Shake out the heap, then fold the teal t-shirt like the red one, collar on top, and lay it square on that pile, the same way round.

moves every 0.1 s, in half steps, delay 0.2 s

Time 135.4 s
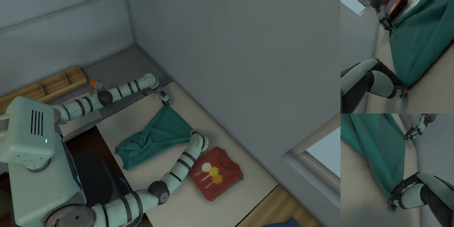C556 R532741367527596507474500597000t515537605i519548605m503537605e482696286 L487739430507599508419501559000t512470606i515458605m505460607e403693407

R513490499502498490500 L516492504513508491500
R514492501502498490500 L518494504513508491500
R516496502502498490500 L518496502513508489500
R518496504505498489500 L518496502511506488500
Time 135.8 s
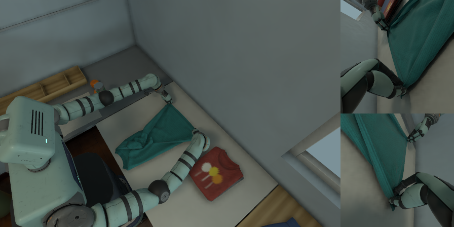C556 R536739368534594510471500596000t514537604i519548605m503537605e483694287 L492738433516597519423500564000t512470606i515458605m505460607e406691405

R516496504505498489500 L518496502511506490500
R516496502503498488500 L516496502513508491500
R518496502503498488500 L516496502511508488500
R516494502504498491500 L516496502511506490500
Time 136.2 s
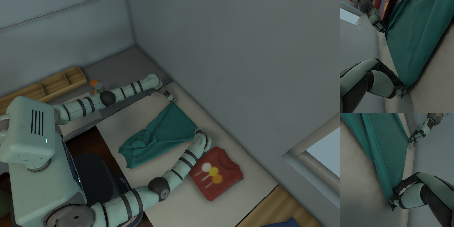C556 R541739370541590513470500595000t514537604i519548605m503537605e483692289 L498738434525593526427500569000t512470606i515458605m505460607e409689403

R506496499 L508498500508504494500
R499496498500500498500
R495494497500500498500
hold
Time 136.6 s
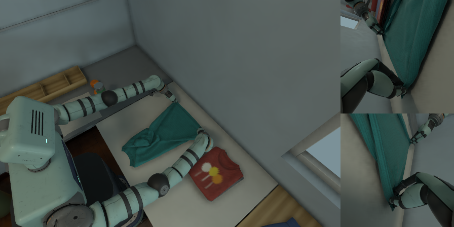C556 R544739371545588515469500595000t514537604i519548605m503537605e482689292 L501738435532590530430500572000t512470606i515458605m505460607e412687402

R495496495t500516493
hold
hold
hold
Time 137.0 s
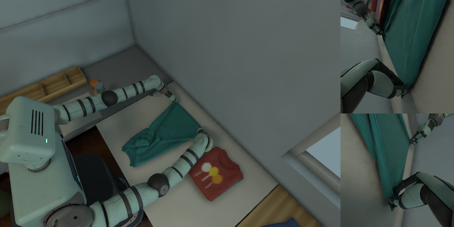C556 R544739371546587516468500595000t514537604i519548605m503537605e482690292 L501738435532590530430500572000t512470606i515458605m505460607e412687402

R493496494
R491494494
R493494494
hold
hold
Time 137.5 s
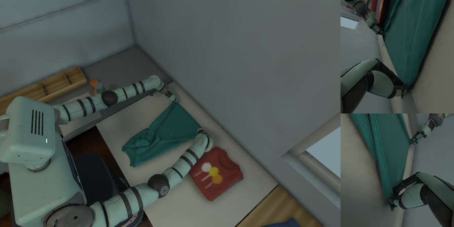C556 R544739371546588516468500595000t514537604i519548605m503537605e483691291 L501738435532590530430500572000t512470606i515458605m505460607e412687402

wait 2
R495494495 L495494495
R495492495e502502500 L495490495e500504502
R497492497e510518494 Le491524512
R497494497e515534489 Le487540520
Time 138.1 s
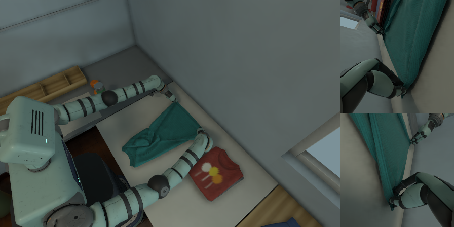C556 R544738371546587516468500595000t514537604i519548605m503537605e483691290 L501738435532590530430500572000t512470606i515458605m505460607e411688402

R497496497e517542488 Le489544522
R499496498e517538490 L496496499e493538521
R497496497e514528495 L497496497e499530514
R497496495e508514500 L497496497e503514505
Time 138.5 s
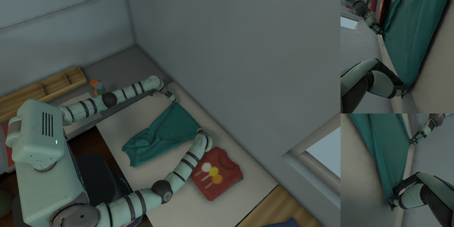C556 R544739371546588515469500595000t514537604i519548605m503537605e486700286 L501738435531590531430500571000t512470606i515458605m505460607e407698408

R497494497
hold
hold
hold
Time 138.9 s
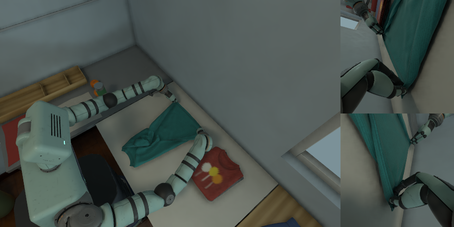C556 R544738370546587516469500595000t514537604i519548605m503537605e488703285 L501738435532590530430500572000t512470606i515458605m505460607e407700409

L497498497
R496492501502500500500
R492480506503502503500 L497496497
R491472510505504503500
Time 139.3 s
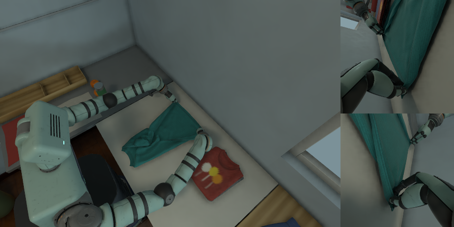C556 R544738371546588516468499595000t514537604i519548605m503537605e488703285 L501738435532590530430500572000t512470606i515458605m505460607e407700409

R491470512507504504500
R488474514505504503500
R486478517
R485480521500502500500
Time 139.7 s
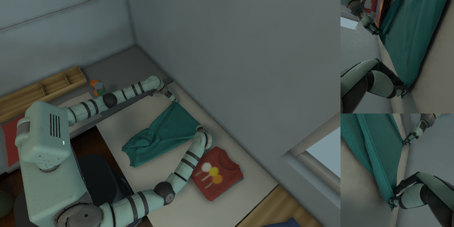C556 R542733374544588518471494596000t514537604i519548605m503537605e488701287 L501738435532590530430500572000t512470606i515458605m505460607e407700409

R483482521498504500500
R483486521498504500500
R482488522498504500500
R482490524497504497500
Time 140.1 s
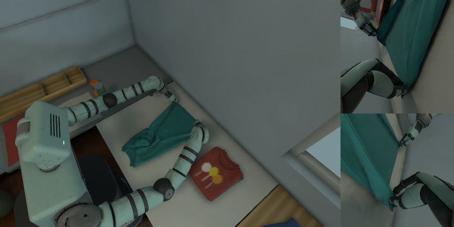C556 R539730379544588516474495596000t514537604i519548605m503537605e487699290 L501738435532590530430500572000t512470606i515458605m505460607e407700409

R482496524497502495500
R480500524497502495500
R480504522496504493500
R481506520496504493500
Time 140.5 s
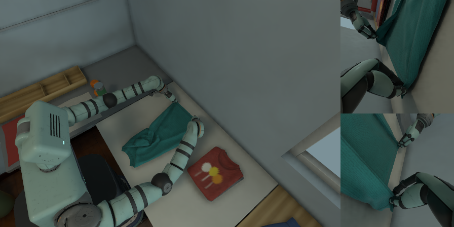C556 R536729385546588513476498597000t514537604i519548605m503537605e485697294 L501738435532590530430500572000t512470606i515458605m505460607e407700409

R483508521498504493500
R483512521498504493500
R484516517498504493500
R486518515498504493500
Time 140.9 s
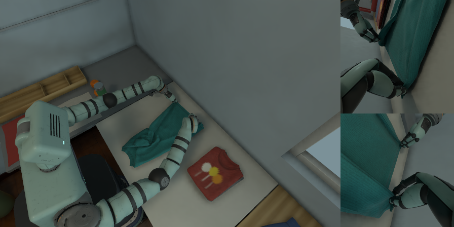C556 R532732391552585509479503598000t514538604i519548605m503537605e481696300 L501738435532590530430500572000t512470606i515458605m505460607e407700409

R486518515498504493500
R487512511499502496500
hold
hold
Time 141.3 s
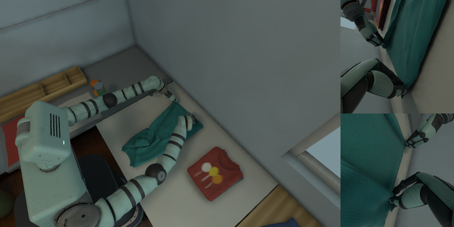C556 R530737394555583506482505598000t514538604i519548605m503537605e478696305 L501738435532590530430500572000t512470606i515458605m505460607e407700409

hold
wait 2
R497498495
R499498496
hold
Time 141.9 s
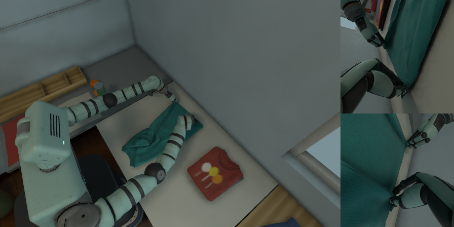C556 R530737395556583506482505598000t514538604i519548605m503537605e478696305 L501738435532590530430500572000t512470606i515458605m505460607e407700409

hold
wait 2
R492500498
R489502502
R492500500
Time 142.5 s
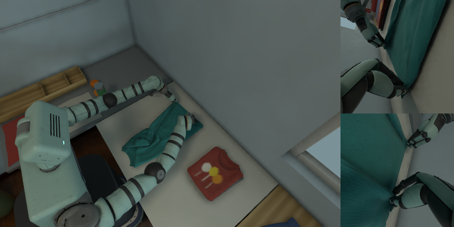C556 R530738395555583506482505598000t514538604i519548605m503537605e478695305 L501738435532590530430500572000t512470606i515458605m505460607e407700409

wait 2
R497496495
Rm501496498
Rt499506497i499497499m500504500
Rt498489500i499509500m499516501
Rt498477500i499516500m500524501
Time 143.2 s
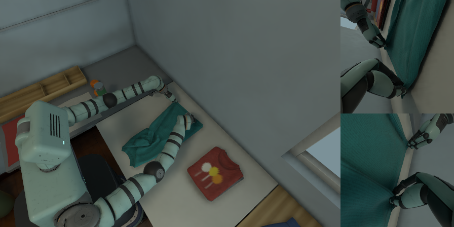C556 R530738396555583506482505598000t514538604i519548605m503537605e477695306 L501738435532590530430500572000t512470606i515458605m505460607e407700409

Rt498474501i499516500m500526501
Rt499482500i500510500m501516500
Rt500493500
hold
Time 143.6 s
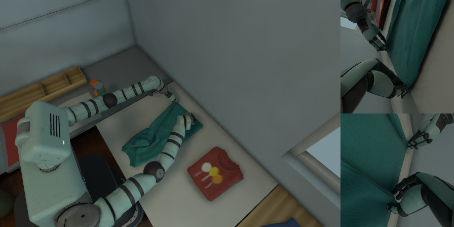C556 R529738396555583506482505598033t513517605i518564605m503561605e477695306 L501738435532590530430500572000t512470606i515458605m505460607e407700409

hold
hold
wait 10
R486466490501500504500
R473440485500500510500
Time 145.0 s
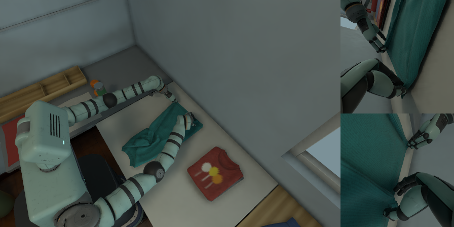C556 R529738396555583506482505598040t513513604i518565605m503566605e477695306 L501738435532590530430500572000t512470606i515458605m505460607e407700409

R469436474499498514500
R470440464500496516500
R468450453500494518500
R466458446497492520500
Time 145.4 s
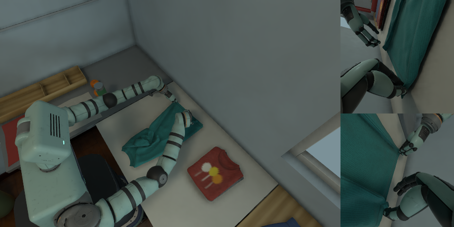C556 R523726391547588507480503598040t513513604i518565605m503566605e481698299 L501738435532590530430501572000t512470606i515458605m505460607e407700409

R466462445497492520500
R466462445497490520500
R462464446497490520500
R457470449495490519500
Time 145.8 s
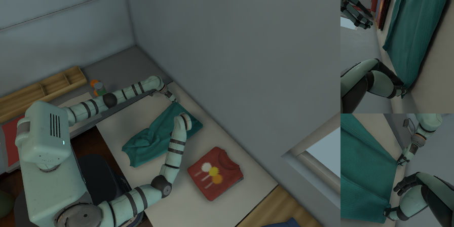C556 R517719381536593508474502597040t513513604i518565605m503566605e485701293 L501738435532590530430500572000t512470606i515458605m505460607e407700409

R450478453493490521500
R445486456493490519500
R442488457493488519500
R442490459491488519500
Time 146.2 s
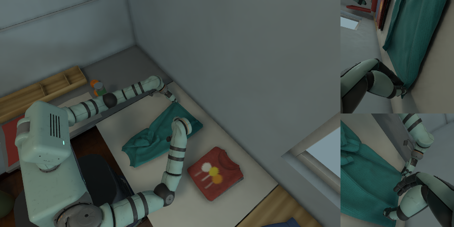C556 R505714370521598507466500594040t513513604i518565605m503566605e488704284 L501738435532590530430500572000t512470606i515458605m505460607e407700409

R441492461491490519500
R440492459491490519500
R440492459492488517500
R445492464492488517500
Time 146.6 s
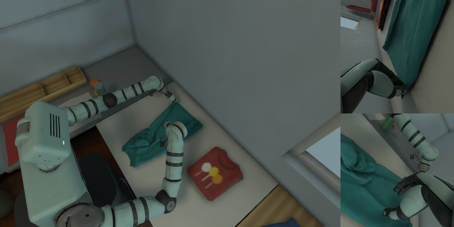C556 R492713361508600503459501591040t513513604i518565605m503566605e490705278 L501738435532590530430500572000t512470606i515458605m505460607e407700409

R464494477
hold
hold
R499496498500500502500
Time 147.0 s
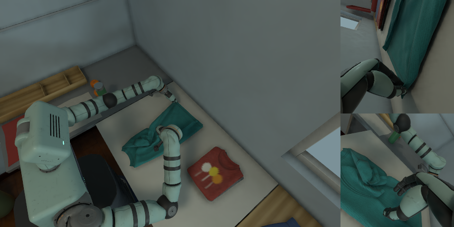C556 R484712356501600500454501589040t513513604i518565605m503566605e491705275 L501738435532590530430500572000t512470606i515458605m505460607e407700409

R499496498
L497494495
L500484492499500498500
L505474489495500497500
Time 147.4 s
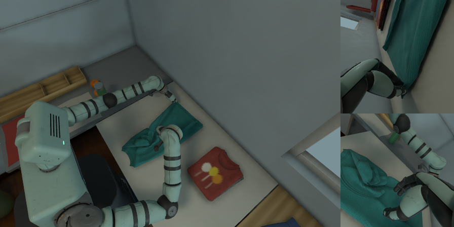C556 R484712356500600500454500589040t513513604i518565605m503566605e491704274 L501738435532590530430500572000t512470606i515458605m505460607e407700409

L508470485495500495500
L507472481495498495500
L509474480
L511476478500500500500
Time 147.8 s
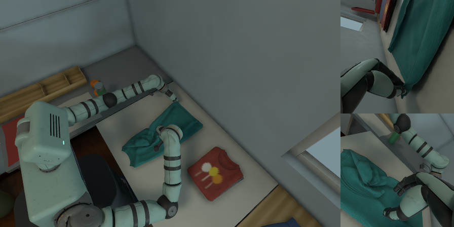C556 R484712356500600500454500589040t513513604i518565605m503566605e491704274 L503733432534590527430505571000t512470606i515458605m505460607e407700409

L512480476503502503500
L514484475505500505500
L515488473505500505500
L515490471505500503500
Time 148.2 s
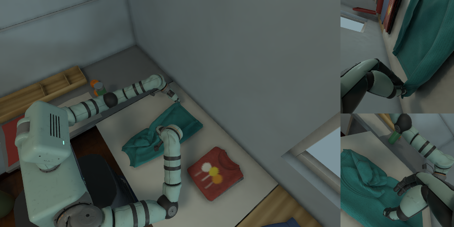C556 R484712356500600500454500589040t513513604i518565605m503566605e491704274 L506729428532590529430503571000t512470606i515458605m505460607e410698408

L515494471505498503500
L515498473507498504500
L515502471510498502500
L513506472510496502500
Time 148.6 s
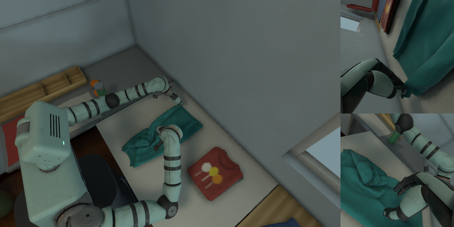C556 R484712356500600500454500589040t513513604i518565605m503566605e491704275 L510729422529590533429497570000t512470606i515458605m505460607e413697405

L512510474507496504500
L512512474507496504500
L512514476508498502500
L509516478506498501500
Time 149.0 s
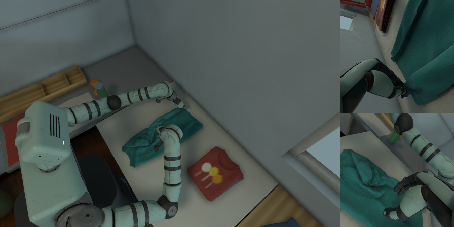C556 R484712356500600500454500589040t513513604i518565605m503566605e491704275 L514732417526588540427491568000t512470606i515458605m505460607e416697402

L509520480506496501500
L508518483508496502500
L505508489
hold
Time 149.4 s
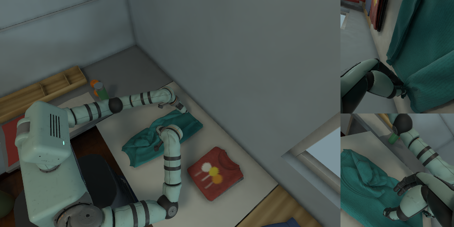C556 R484712356500600500454500589040t513513604i518565605m503566605e491704275 L516737413524586545426486566000t512470606i515458605m505460607e418698398

hold
hold
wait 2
L494496499
hold
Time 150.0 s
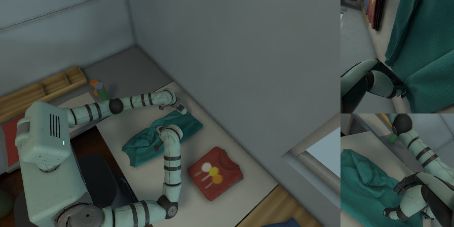C556 R484712356500600500454500589040t513513604i518565605m503566605e491704274 L517737412523586545426486565000t512470606i515458605m505460607e419698398

hold
hold
L504500493
L509502488
hold
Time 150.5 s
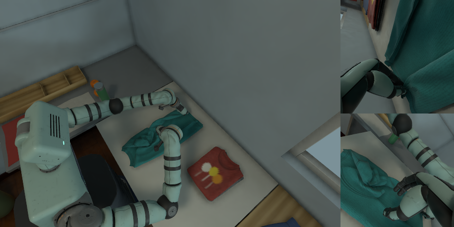C556 R484712356500600500454500589040t513513604i518565605m503566605e491704274 L516737412523586545426486565000t512470606i515458605m505460607e419698397

L499498496
hold
L496496499
Lt502479492
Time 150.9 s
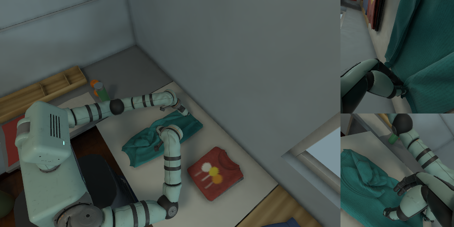C556 R484712356500600500454500589040t513513604i518565605m503566605e491704274 L518738411523586545426486565000t512470606i515458605m505460607e420698396

Lt501488495i502505498m499500498
Lt501504499i503491501m499485501
Lt500515499i502478500m499478499
Lt500518500i501478500m499478499
Li501484499
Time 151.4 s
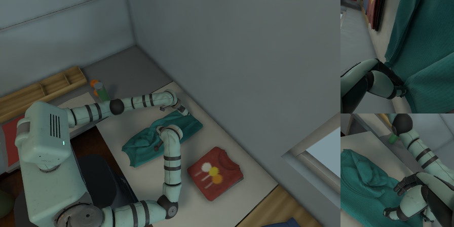C556 R484712356500600500454500589040t513513604i518565605m503566605e491704274 L518738411523586545426486565005t513470604i517455606m504452607e420698396

Lt500506500m500494499
hold
hold
hold
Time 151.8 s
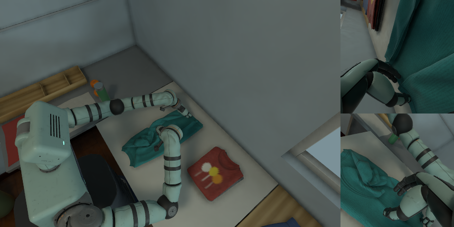C556 R484712356500600500454500589040t513513604i518565605m503566605e491704274 L518738411523586545426486565039t513486605i518435605m503435605e420698396

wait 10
L491468496493496502500
L483440494486492505500
L479434503485490505500
L477440517483488504500
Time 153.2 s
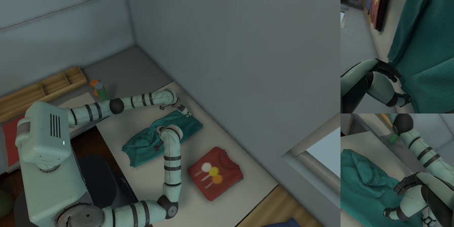C556 R484712356500600500454500589040t513513604i518565605m503566605e491704275 L517732411521589542424488564040t513487605i518434605m504435605e419696398

L476446531483482502500
L476452541485476501500
L474456547487476501500
L474456549487478501500
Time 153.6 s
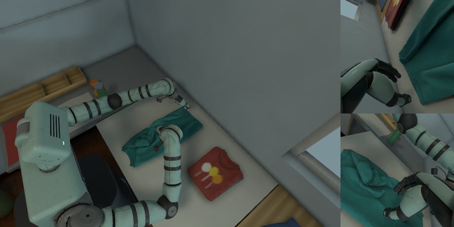C556 R484712356500600500454500589040t513513604i518565605m503566605e491704274 L512721417514593533416494554040t513487605i518434605m504435605e417692403

L474456547485478501500
L474456547485478501500
L474456547487478501500
L477458544489478502500
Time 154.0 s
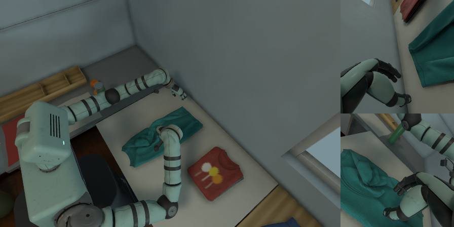C556 R484712356500600500454500589040t513513604i518565605m503566605e491704274 L506712428509597524408498540040t513487605i518434605m504435605e415687408

L484474525494486501500
L492490506
hold
hold
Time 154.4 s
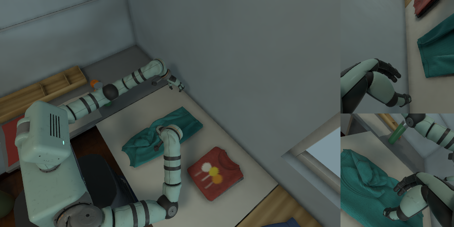C556 R484712356500600500454500589040t513513604i518565605m503566605e491704274 L503707434506598519404500530040t513487605i518434605m504435605e414683410

hold
hold
R489502504500486500500t500502500i500499500m500499500
R478508507500472500500t500508499i500496500m500498499
R475508508500468500500t500502500i500499500m500499500
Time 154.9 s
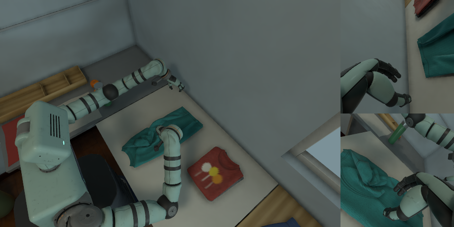C556 R483712356500600500450500587039t513514604i518565605m503566605e491704275 L503707434506598520405500530040t513487605i518434605m504435605e414683410

R475508508502468500500t500507499i500496500m500497500
R475508508502468500500t500498500i500500501m500499500e487504528
R473508508500468500500m500499500e486502532
R473508508500468500500i500501500
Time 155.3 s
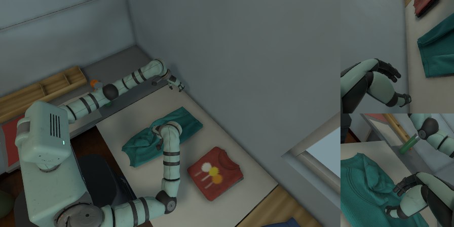C556 R478715359500600500430500572031t513519604i518562605m503563605e489705280 L503707434506598520405500530040t513487605i518434605m504435605e414683410

R475510508500468500500
R475508508500468498500
R476508507500468498500
R476510507500468500500
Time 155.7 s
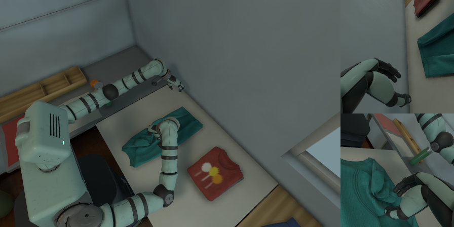C556 R473717361500600500416500555034t513516604i518563605m503563605e487704285 L503707434506598520405500530040t513487605i518434605m504435605e414683410

R476508507500470500500
R485502505500482500500
hold
hold
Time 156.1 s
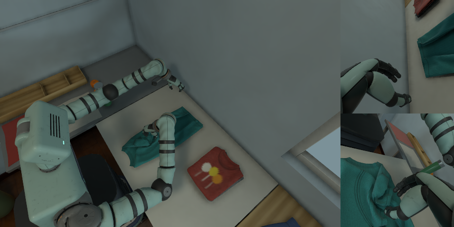C556 R468720363500600500406500534035t513516604i518563605m503563605e485703291 L503707434506598520405500530040t513487605i518434605m504435605e414683410

hold
hold
R499498498
R500498500
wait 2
